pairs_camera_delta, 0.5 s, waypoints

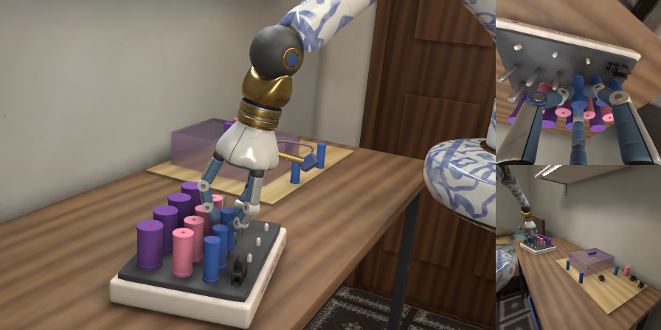R -28 78 830, -27 92 29, -51 12 -85, 17, tips 0 -15 146, 15 8 146, -16 9 146. Base. Camera 445, 6 -95 -31

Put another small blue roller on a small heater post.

position x=-1 y=+11 z=+4 rotation rx=-0.1 ry=-0.1 rz=+0.2 grip=+3 thumb thumb_x=+0 thumb_y=-2 thumb_z=+0 index index_x=+1 index_y=+1 index_z=+0 middle middle_x=-1 middle_y=+0 middle_z=+0 | base forward=+0 left=+0 turn_left=+0.1
